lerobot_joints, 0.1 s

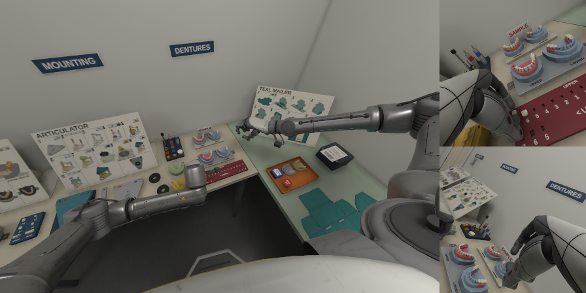R joints 61 78 -85 117 115 6 -35, 621 -233 1020, 33 40 -85, 54 66 52, 6, tips 17 35 123, 19 66 124, 7 47 80, -10 44 71. L joints 39 24 -78 107 3 -89 104, 541 -8 857, 5 -13 -99, -98 -22 -2, 4, tips 17 -36 122, 19 -66 124, 7 -47 79, -11 -43 71. Torso joints 829. Base. Head -12 48. Camera 132 -19 1526, 65 -14 -75, -21 -98 0
{"right_j1.pos": 61.0, "right_j2.pos": 78.4, "right_j3.pos": -85.4, "right_j4.pos": 117.2, "right_j5.pos": 114.7, "right_j6.pos": 6.0, "right_j7.pos": -35.3, "right_grip.pos": 5, "right_thumb_x.pos": 17.0, "right_thumb_y.pos": 35.0, "right_thumb_z.pos": 122.8, "right_index_x.pos": 18.7, "right_index_y.pos": 66.3, "right_index_z.pos": 124.0, "right_middle_x.pos": 6.6, "right_middle_y.pos": 47.2, "right_middle_z.pos": 80.2, "right_ring_x.pos": -10.4, "right_ring_y.pos": 43.8, "right_ring_z.pos": 71.5, "left_j1.pos": 39.4, "left_j2.pos": 24.1, "left_j3.pos": -77.7, "left_j4.pos": 107.1, "left_j5.pos": 3.2, "left_j6.pos": -88.8, "left_j7.pos": 103.8, "left_grip.pos": 4, "left_thumb_x.pos": 17.2, "left_thumb_y.pos": -35.5, "left_thumb_z.pos": 122.2, "left_index_x.pos": 18.7, "left_index_y.pos": -65.5, "left_index_z.pos": 124.1, "left_middle_x.pos": 6.9, "left_middle_y.pos": -46.6, "left_middle_z.pos": 79.4, "left_ring_x.pos": -10.6, "left_ring_y.pos": -43.3, "left_ring_z.pos": 70.7, "t1.pos": 829.5, "forward.pos": 0.0, "left.pos": 0.0, "turn_left.pos": 0.0, "pan.pos": -12.4, "tilt.pos": 48.3}

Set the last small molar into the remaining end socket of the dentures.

{"right_j1.pos": 61.0, "right_j2.pos": 78.4, "right_j3.pos": -85.4, "right_j4.pos": 117.2, "right_j5.pos": 114.6, "right_j6.pos": 6.0, "right_j7.pos": -35.3, "right_grip.pos": 5, "right_thumb_x.pos": 16.5, "right_thumb_y.pos": 34.4, "right_thumb_z.pos": 122.9, "right_index_x.pos": 18.7, "right_index_y.pos": 66.3, "right_index_z.pos": 123.9, "right_middle_x.pos": 6.6, "right_middle_y.pos": 47.4, "right_middle_z.pos": 80.4, "right_ring_x.pos": -10.4, "right_ring_y.pos": 43.8, "right_ring_z.pos": 71.6, "left_j1.pos": 39.4, "left_j2.pos": 23.9, "left_j3.pos": -77.8, "left_j4.pos": 106.9, "left_j5.pos": 3.2, "left_j6.pos": -88.7, "left_j7.pos": 103.9, "left_grip.pos": 4, "left_thumb_x.pos": 16.8, "left_thumb_y.pos": -35.1, "left_thumb_z.pos": 122.2, "left_index_x.pos": 18.3, "left_index_y.pos": -65.0, "left_index_z.pos": 124.0, "left_middle_x.pos": 6.9, "left_middle_y.pos": -46.6, "left_middle_z.pos": 79.5, "left_ring_x.pos": -10.6, "left_ring_y.pos": -43.3, "left_ring_z.pos": 70.8, "t1.pos": 829.5, "forward.pos": 0.0, "left.pos": 0.0, "turn_left.pos": 0.0, "pan.pos": -12.4, "tilt.pos": 48.3}
